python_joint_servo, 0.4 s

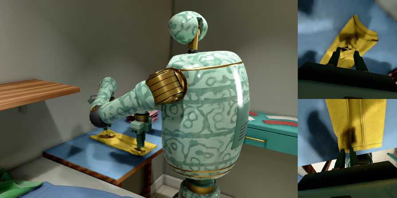R joints 83 2 -102 114 103 -104 -33, 283 46 47, 1 -1 -100, 0 -100 1, 14. L joints 67 5 -60 79 102 -135 -51, 510 9 76, 0 0 -100, 33 -94 0, 40. Torso joints 298. Base. Camera -346 1035 566, 50 -83 -25, -85 -52 4
right.servo_j([1.456, 0.038, -1.776, 1.998, 1.800, -1.814, -0.575])
right.gripper.move(0.014)
left.servo_j([1.161, 0.080, -1.042, 1.376, 1.772, -2.349, -0.892])
left.gripper.move(0.040)
torso.move(0.298)
base.move(0.000, 0.000, 0.000)

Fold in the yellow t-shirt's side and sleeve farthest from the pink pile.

right.servo_j([1.449, 0.030, -1.780, 1.988, 1.793, -1.812, -0.576])
left.servo_j([1.180, 0.097, -1.074, 1.380, 1.783, -2.314, -0.627])
